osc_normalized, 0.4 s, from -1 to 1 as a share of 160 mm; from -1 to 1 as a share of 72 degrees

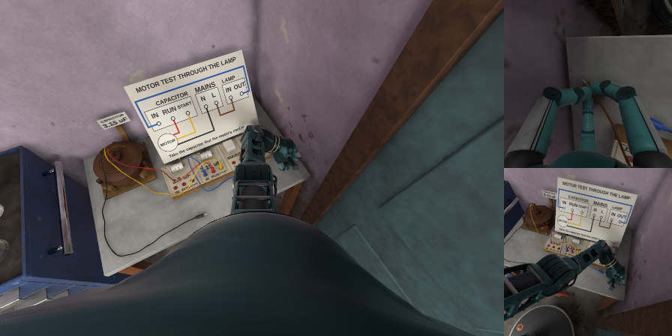R 582 -111 22, 12 -38 -92, -1 93 -38, 1, tips 0 -2 145, 11 6 151, -10 6 151. Camera 95 5 818, 49 4 -87, 8 -100 0

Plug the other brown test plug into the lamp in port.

[0.000, 0.003, 0.089, 0.000, 0.000, 0.000, 0.86, 0.000, -0.012, 0.006, -0.010, 0.010, -0.009, 0.007, 0.006, -0.007]
